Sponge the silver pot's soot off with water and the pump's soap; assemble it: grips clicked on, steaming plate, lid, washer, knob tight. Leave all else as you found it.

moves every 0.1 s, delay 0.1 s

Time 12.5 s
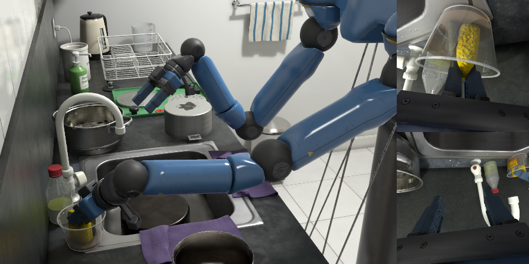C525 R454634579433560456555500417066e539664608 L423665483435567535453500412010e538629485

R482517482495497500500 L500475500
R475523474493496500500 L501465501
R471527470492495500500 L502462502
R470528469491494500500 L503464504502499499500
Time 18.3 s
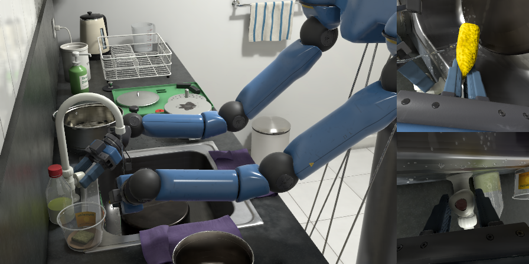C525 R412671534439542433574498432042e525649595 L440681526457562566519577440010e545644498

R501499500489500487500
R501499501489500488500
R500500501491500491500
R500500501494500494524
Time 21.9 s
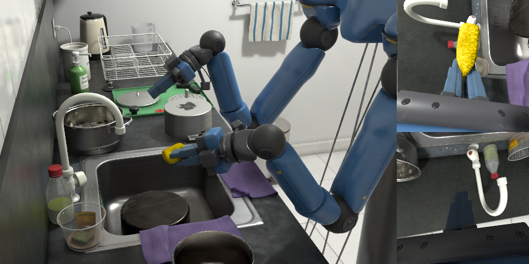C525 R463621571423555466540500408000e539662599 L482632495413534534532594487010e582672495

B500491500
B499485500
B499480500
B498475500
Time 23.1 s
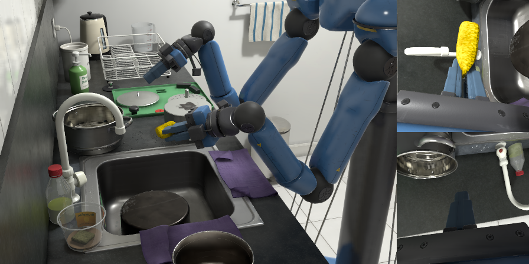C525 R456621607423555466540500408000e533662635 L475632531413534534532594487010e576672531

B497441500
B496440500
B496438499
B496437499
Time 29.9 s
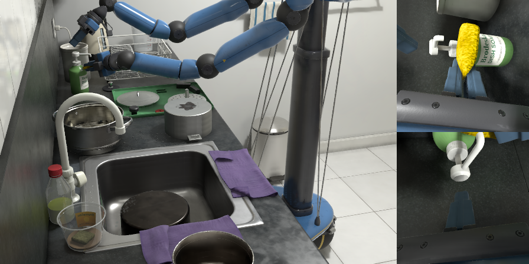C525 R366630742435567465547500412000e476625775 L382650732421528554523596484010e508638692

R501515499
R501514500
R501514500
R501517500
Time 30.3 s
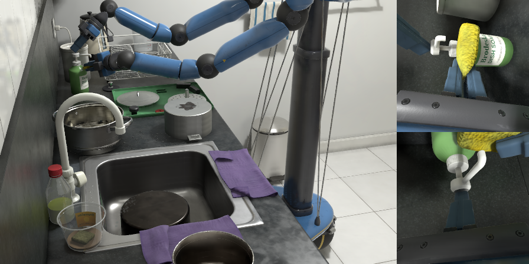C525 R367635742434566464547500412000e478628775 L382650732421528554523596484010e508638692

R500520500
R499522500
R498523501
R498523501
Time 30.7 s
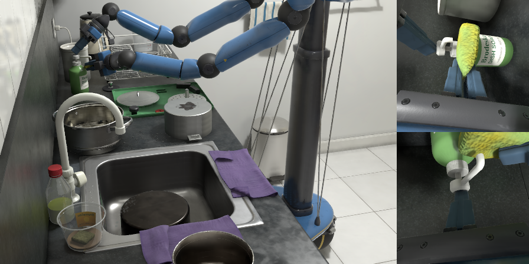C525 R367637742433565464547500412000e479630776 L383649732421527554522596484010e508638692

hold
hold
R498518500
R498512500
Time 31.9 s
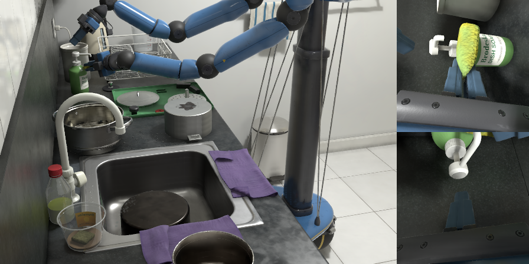C525 R367627742434567465547500412000e476624775 L382650732421528554522596484010e508638692

R525498505500501501500 L506494477499501500500
R536496506500502502500 L510490469497502501500
R543496506500502503500 L520489470492504503500
R545495507499502503500 L531491476485507505500
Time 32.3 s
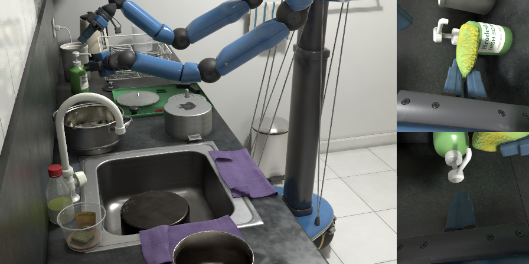C525 R378626744433566466546500411000e481634775 L385647723421528555522596481010e510642688

R545495508499502502500 L539493483478510507500
R544496509499503502500 L545494487474511508500
R544496508499503502500 L548495488472511507500
R545496508499503501500 L549495488471510506500
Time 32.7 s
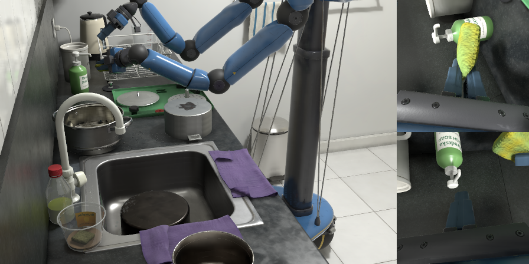C525 R397624747429562467543501409000e491648776 L401644714425537555508587451010e519652683

R543496507499504501500 L551494486470508506500
R539496507498503502500 L552494486471506506500
R530497505498502501500 L551494486472505504500
R519498504499502500500 L551494485473504502500
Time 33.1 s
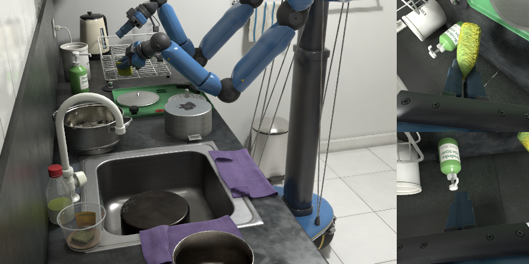C525 R416622750425559469538500408000e499656776 L423641707426552543493558419010e529661683

R508499502500501500500 L551494485474502501500
R502500500 L550494484476500501500
L549493485478499500500
L546493486481498499500
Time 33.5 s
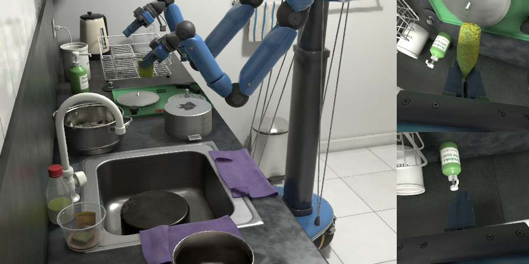C525 R421621751425559470536500407000e501658776 L446638700425563523489522403010e537666686

L534495490487498498500
L521497494492498498500
L510498497495499499500
hold
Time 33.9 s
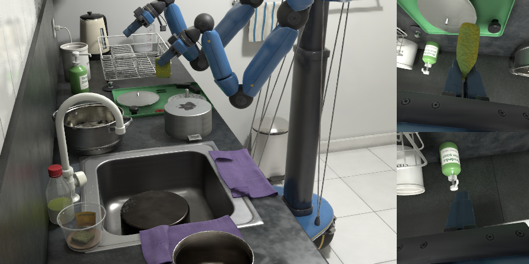C525 R422621751425559470537500407000e501658776 L462636695426567507492502400010e540668688

L500500500
hold
B500501500
B499503499
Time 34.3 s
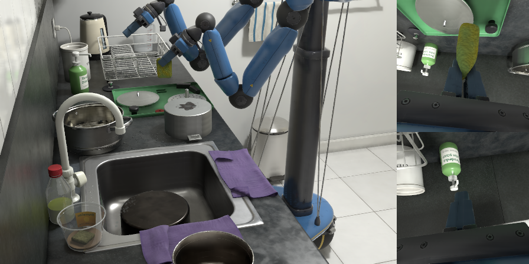C525 R421621751425559470537500407000e501658776 L462636695426567506492500400010e540668688

B498507497
B498513495
B497519494
B495524492
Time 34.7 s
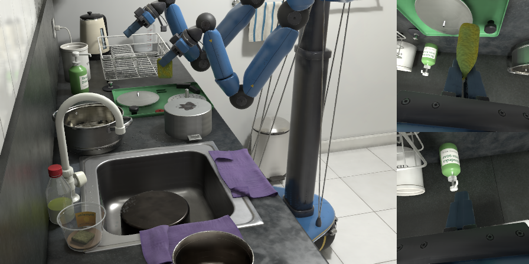C525 R423622750425559471536500407000e503658774 L463636694426567506491499400010e541668686

B494528490
B494533488
B493537487
B492541485
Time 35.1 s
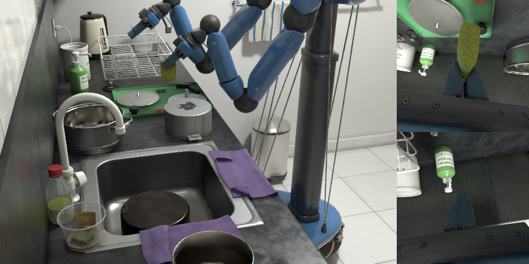C525 R428621743424559473533500406000e509658765 L467636686426567509488500401010e545668676

B491545484
B491549482
R501499499 B490551481
B490554481
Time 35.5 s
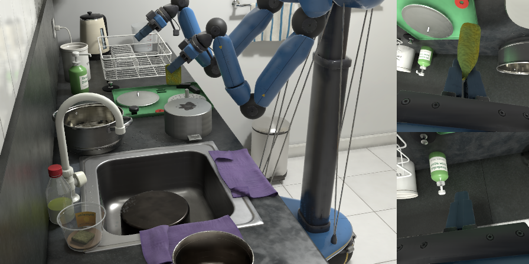C525 R437621733422559477528500404000e518658751 L472636673427567512483500401010e550668660

B490556480
B489558479
B489559479
B489560479
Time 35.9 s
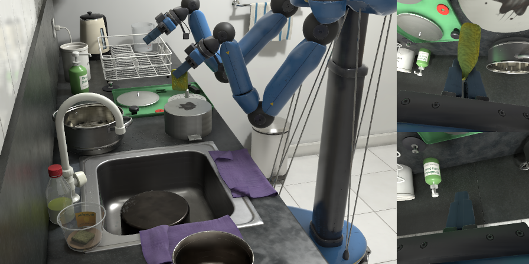C525 R447621719421559482522500402000e529658732 L479636658428567517477500403010e555668639

B489561478
B489561478
B489560478
B489558479
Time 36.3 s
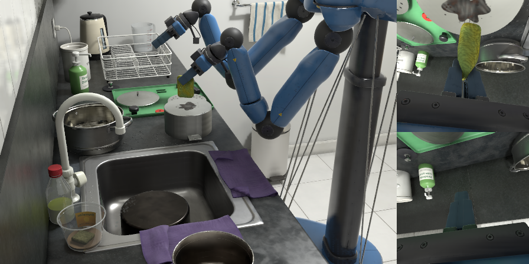C525 R456621704420559487515500401000e540658711 L484636640429567522471500404010e559668617

B489557479
B490555480
B490553481
B490550482
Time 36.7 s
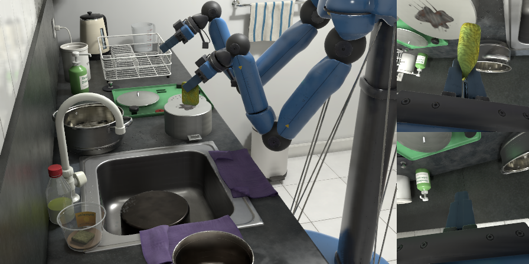C525 R465621689419559493509500400000e548658691 L488636623431567526464500407010e561668595

B491547483
B492543485
B493539486
B493535487
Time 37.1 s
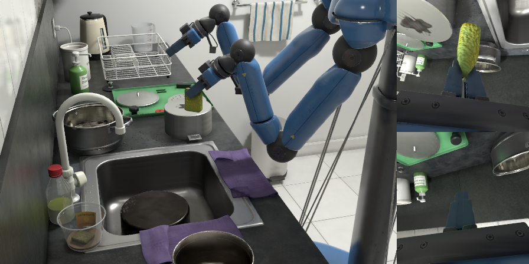C525 R471621675419559497504500400000e554658673 L491636608432567530460500409010e562668577

B494530489
B495525491
B496521492
B496516494
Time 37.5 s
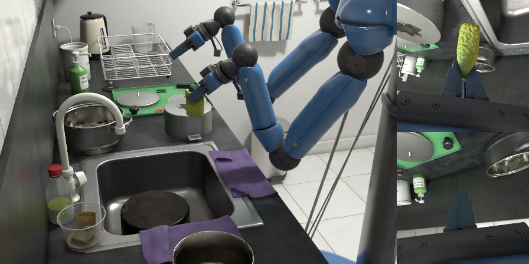C525 R474621667419559500500500400000e558658662 L492636599433567532456500410010e562668565

B498511496
hold
hold
hold
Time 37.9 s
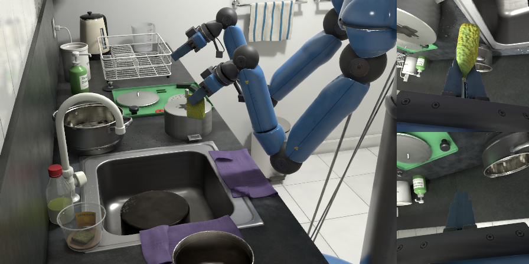C525 R476621663419559501499500400000e559658657 L492636596434567533455500411010e562668561

hold
hold
hold
hold
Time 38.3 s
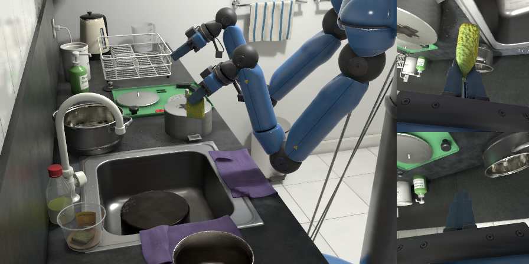C525 R475621664419559501499500400000e559658658 L492636597434567533455500411010e562668561

hold
hold
R505500508500502500500 L499501508
R511499516500505501500 L498502517
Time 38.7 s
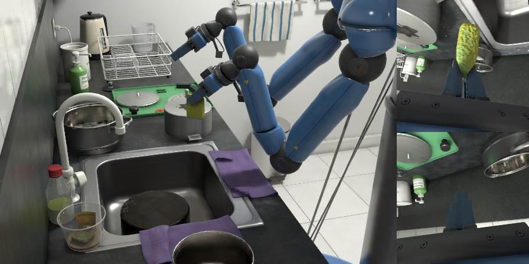C525 R475621664419559501499500400000e559658657 L492636596434567533455500411010e562668561

R520499528500509502500 L496503531
R527499539501512503500 L494505543
R531499547501514503500 L493506549
R533500548501514503500 L493506551
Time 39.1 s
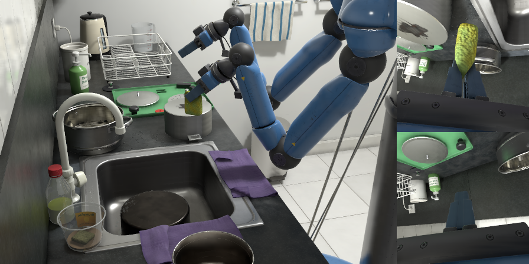C525 R484621676418556512486500401000e563661661 L490638609434567533455500411010e563667567

R533500548501515503500 L492506552
R533499548501515503500 L492506552
R534499548501515503500 L492507550
R533499547501515503500 L492507547
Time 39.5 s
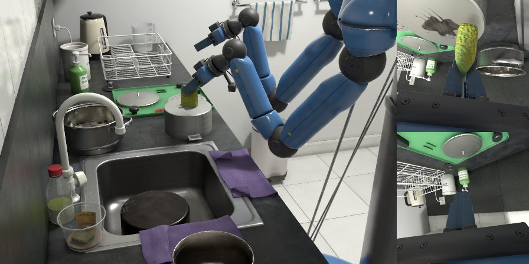C525 R499621697420552530465500406000e571665668 L487641632434567533455499410010e563663578

R532500546502514503500 L492510535
R530499542502513502500 L492513520
R523499531501510501500 L492514503
R514499519501507501500 L493513488
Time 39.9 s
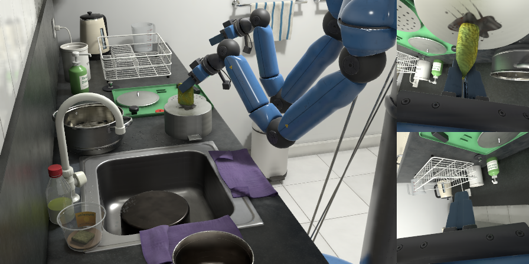C525 R513621717426548548446500416000e579667674 L483645648434567533455499411010e562659584

R507499508 L495510479
R502499502 L498506476
L506504482
L514503490
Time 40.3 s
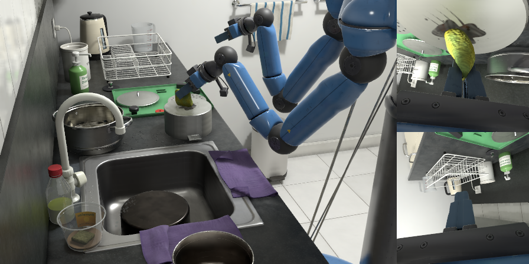C525 R517621722429547552441500419000e581668675 L481649641433567534455500411010e563662579

L518501503
L519501513
L516501521
L510502525
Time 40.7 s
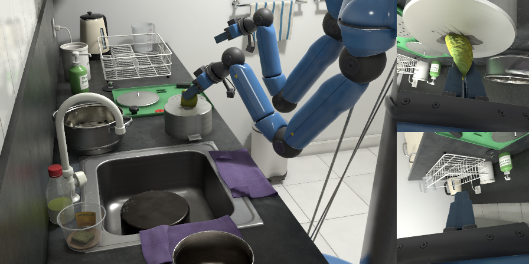C525 R517621722429547552441500419000e581668675 L488649641433566533455500411010e567664579

L501503523
L493503517
L486502506
L481502493
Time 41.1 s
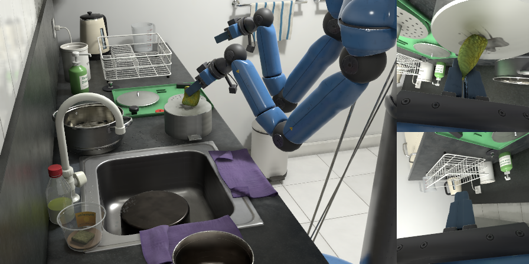C525 R517621723429547552441500419000e581668675 L489649651433567533455500411010e567661584

L482502483
L486502477
L492502475
L499502476
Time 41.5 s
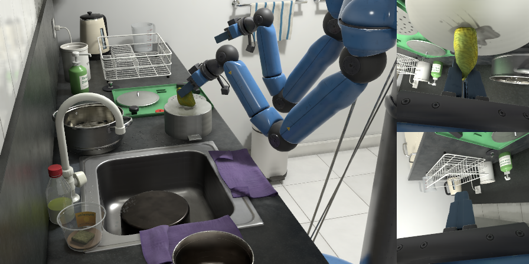C525 R517621722429547552441500419000e581668675 L482649645434567533455500411010e563661581

L509502484
L516501494
L518501507
L517502517
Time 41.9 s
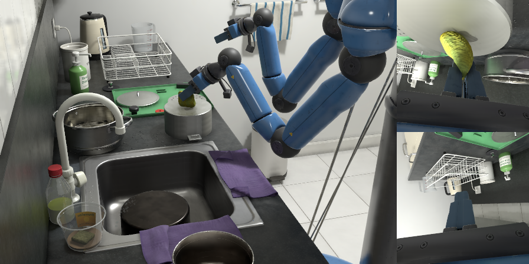C525 R517621722429547552441500419000e581668675 L485649639433567534455500411010e565664577

L513502524
L507502526
L498503521
L490503513
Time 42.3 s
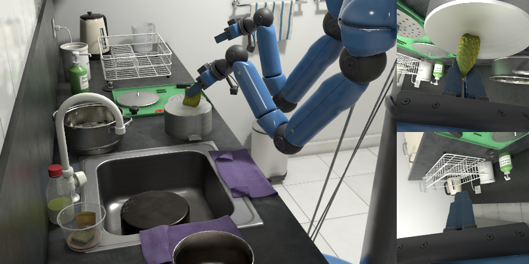C525 R517621722429547552441500419000e581668675 L490649648433566533455500411010e567663582

L484502501
L481501489
L482502480
L487502475
